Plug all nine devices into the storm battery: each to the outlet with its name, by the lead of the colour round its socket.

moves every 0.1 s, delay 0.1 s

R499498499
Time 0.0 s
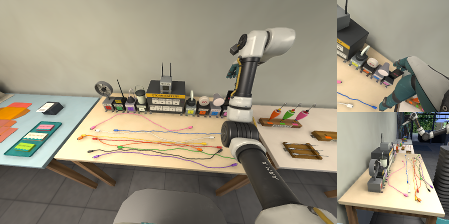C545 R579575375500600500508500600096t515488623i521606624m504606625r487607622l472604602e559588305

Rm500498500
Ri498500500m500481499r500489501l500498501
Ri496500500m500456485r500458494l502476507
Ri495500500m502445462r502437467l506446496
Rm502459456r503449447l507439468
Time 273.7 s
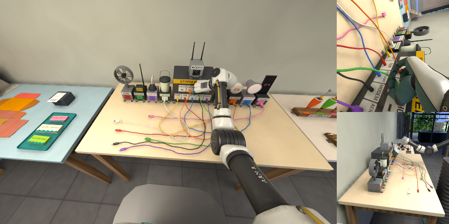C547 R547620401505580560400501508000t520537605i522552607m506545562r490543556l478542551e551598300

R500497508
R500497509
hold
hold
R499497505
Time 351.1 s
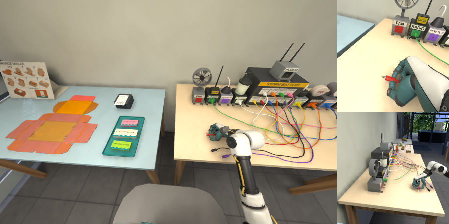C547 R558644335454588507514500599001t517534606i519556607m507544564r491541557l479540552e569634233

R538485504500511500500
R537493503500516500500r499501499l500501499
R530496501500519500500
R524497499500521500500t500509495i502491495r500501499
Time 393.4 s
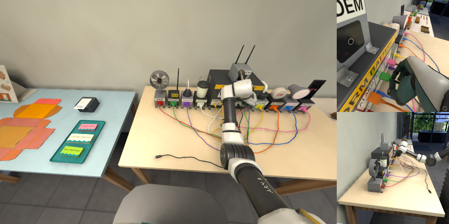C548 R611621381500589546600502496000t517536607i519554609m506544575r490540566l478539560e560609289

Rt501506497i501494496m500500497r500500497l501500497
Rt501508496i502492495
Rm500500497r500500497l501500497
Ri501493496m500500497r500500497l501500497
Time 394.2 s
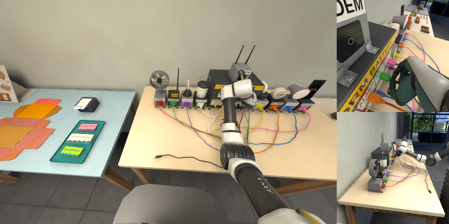C548 R611622381500589546600502496000t517537606i519553608m507544568r490540560l479539554e560609289

R499497500499500499500m500500497r500501498l500501498
R499496501497499499500
R499495503496499499500m500500497
R499496504m500501498r499501499l500501499
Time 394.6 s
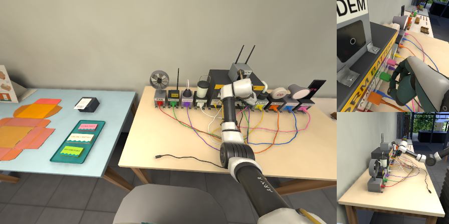C548 R611621381501590544600501496000t517537606i519553608m507544565r491540558l479540552e560608290

R498497505
R498498505
R498498506r500501499l500501499
R498498507
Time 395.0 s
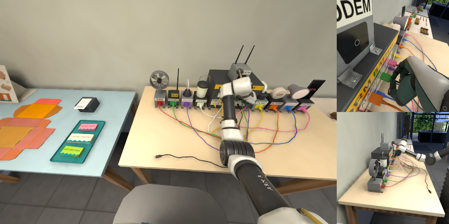C547 R611621382501591542600501496000t516537605i519553608m507545563r490541557l478541551e559606292

R497497507
Rr500502499
R498497507
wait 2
R498497504
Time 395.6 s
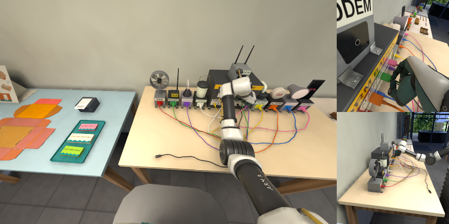C547 R611621383501591542600501496000t516537605i519553607m507545563r490543555l478542551e559606293

R499497501
R499498500t502504499i501497498m500500502r500499502l500499501
Rt502499500i500503499m500497504r500498506l501498505
Rt501496501i499508500m500499509r500499506l500499506
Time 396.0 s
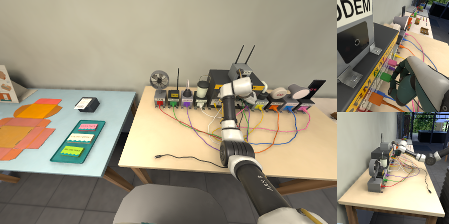C548 R611621382501590543600501496000t516537605i519553608m507545564r490543557l478541551e559606291

Rt501495501i499508500m500500509r500498508l501498507
Ri498507501m500500503
Ri499505502m500500502
Ri499504502m500500502l500500501
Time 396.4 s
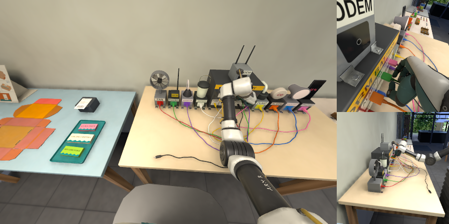C548 R611621382501590543600501496004t517533606i518561607m507543572r490540565l479539559e560606291

R500497499
R500496497i500499500
R499493494i500497499
R498487488t500501500
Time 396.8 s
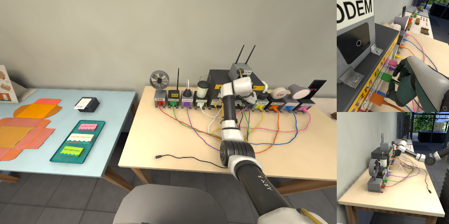C548 R611621382501590543600501496006t517532606i518563608m507543574r490540566l479539560e560606291

R498481483
R498478479
R498478479
R497486485
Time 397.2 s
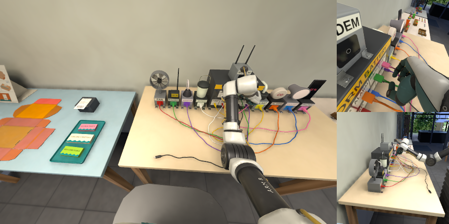C548 R611614376501590543600501496004t517533606i518561608m507543574r490540566l479539560e561608289

hold
hold
R499498500
hold
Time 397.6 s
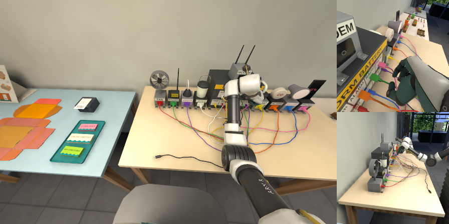C548 R610612373501591543600501496004t517533606i518561608m507543574r490540566l479539560e561610288

hold
hold
R499497499
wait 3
R492498486500495500500t500497500i500502500
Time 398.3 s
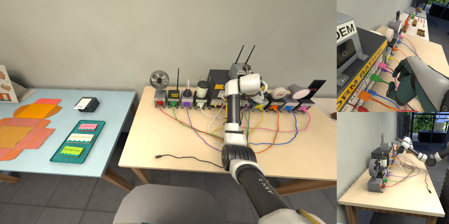C548 R610612373501591542600501496004t517533606i518561608m507543574r490540566l479539560e561609288

R484499475500489500500
R477504468500484500500
R475507472501481500500
R475510476501479500500
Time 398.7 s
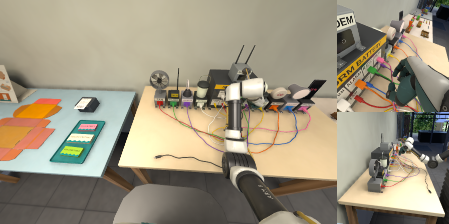C548 R605612366496590542600501508008t517530606i518563608m507543574r490540566l479539560e562616281

R476510479501478500500
R477510481500478500500
R479509482500478500500
R480508482500478500500
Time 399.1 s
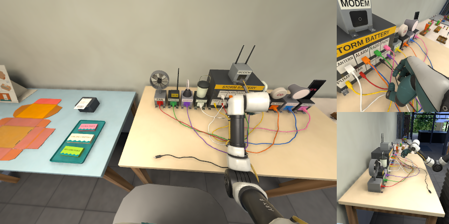C548 R596617358484590541594500535008t517530606i518563608m507543574r490540566l479539560e563624269

R481507483501478501500
R481507483501478501500
R482508484501478501500
R482507484500478501500
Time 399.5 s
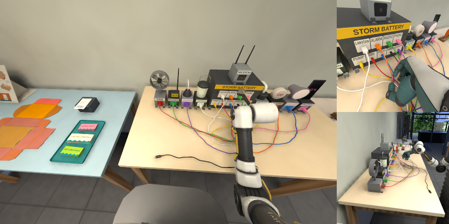C548 R588621351473590535579500561008t517530606i518563608m507543574r490540566l479539560e570628257

R481507484500478501500
R481507484500479501500
R481507485501479501500
R481507485501478501500
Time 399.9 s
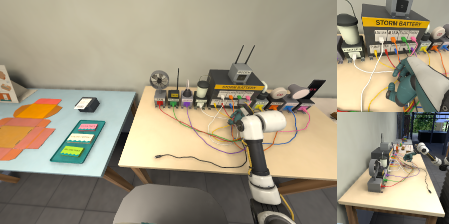C548 R581624345464589526559501581008t517530606i518563608m507543574r490540566l479539560e580627246

R481507485501478500500
R480508484500478500500
R479508484500479501500
R479509483500479501500
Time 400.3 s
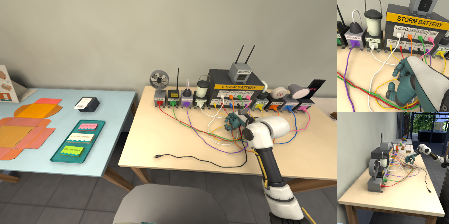C547 R574628339457589515533500594008t517530606i518563608m507543574r490540566l479539560e589623237

R478509483500479501500
R476510481500478501500
R473511480500478501500
R471512477500480501500
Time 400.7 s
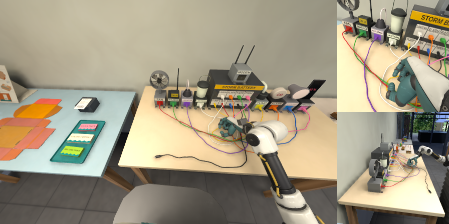C547 R565632332454589502505500600008t517530606i518563608m507543574r490540566l479539560e594620232

R471512478500482501500
R480507484500488501500
hold
hold
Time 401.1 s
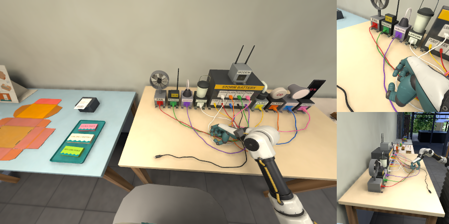C547 R556636324454588491481500598008t517530606i518563608m507543574r490540566l479539560e591622229

hold
hold
R499499500
hold
R498501501
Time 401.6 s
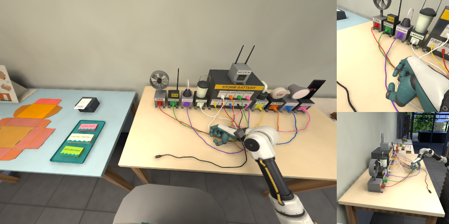C547 R555636323454588491480500598008t517530606i518563608m507543574r490540566l479539560e592622229

hold
hold
hold
hold
B498505500
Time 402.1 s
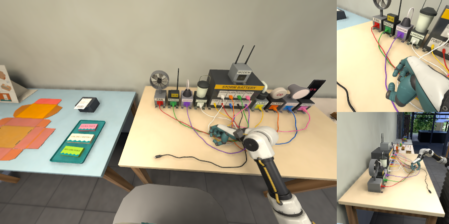C547 R555637324453588491481500598008t517530606i518563608m507543574r490540566l479539560e591623229

B495514500
B491524501
B488534501
B485542501
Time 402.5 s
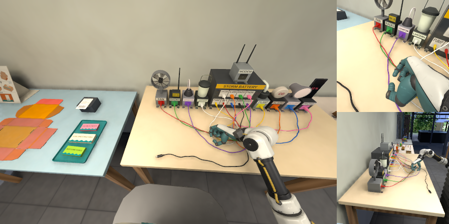C548 R554637324453588491481500598008t517530606i518563608m507543574r490540566l479539560e588623229

B482549501
B480553501
B479556501
B480556501
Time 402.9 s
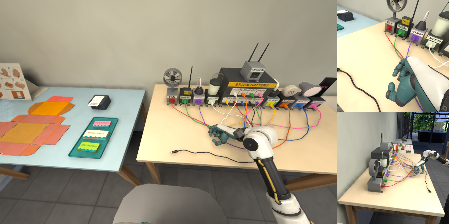C548 R555637324454588491481500598008t517530606i518563608m507543574r490540566l479539560e590623229

B480554502
B481552502
B483546501
B486538500
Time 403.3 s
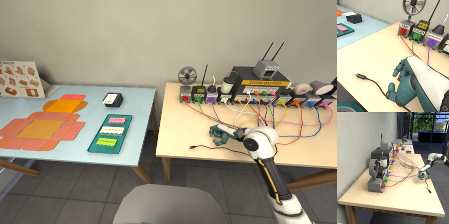C547 R555637324454588491481500598008t517530606i518563608m507543574r490540566l479539560e591623229

B489529500
B493520501
R501499501500500500500 B497510501
hold
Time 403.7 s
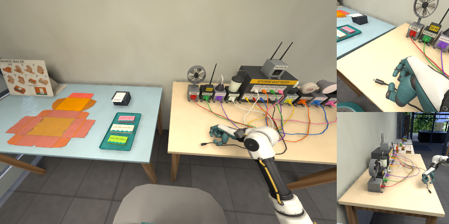C547 R556637324454588491481500598008t517530606i518563608m507543574r490540566l479539560e593622230

hold
hold
hold
hold
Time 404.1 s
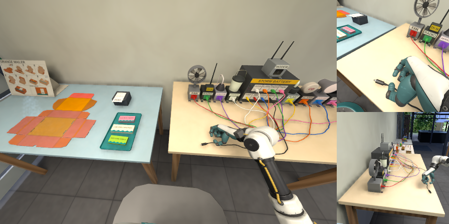C548 R555637324454588491481500598008t517530606i518563608m507543574r490540566l479539560e591622229

R488506497
R480516495
R478523495
R484524496
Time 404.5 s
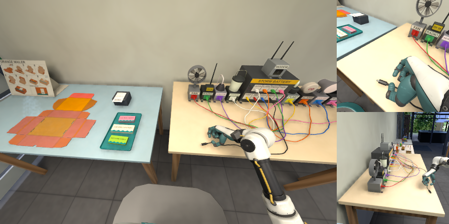C547 R552639323454588491481500598008t517530606i518563608m507543574r490540566l479539560e584627229

R492521498500500499500
R497516499
R499509500
hold
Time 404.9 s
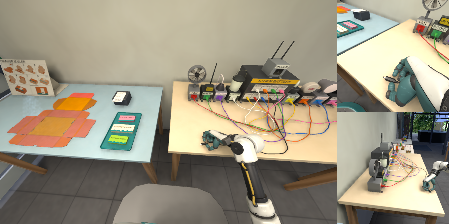C547 R548648322454588491481500598008t517530606i518563608m507543574r490540566l479539560e574632227

hold
Rt500505500i500495500
hold
Ri500495500
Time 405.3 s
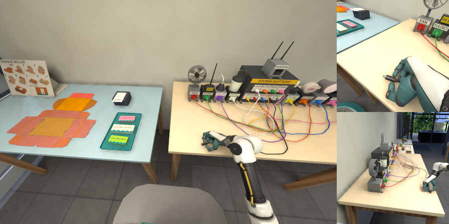C547 R548649322454588491481500598007t517531606i518562608m507543574r490540566l479539560e573632227

Rt500502500i501495500
Rt501504497i502494497m500500499r500500499l500500499
Rt502512492i503487491m500500497r500500497l501500497
Rt502518488i503483487
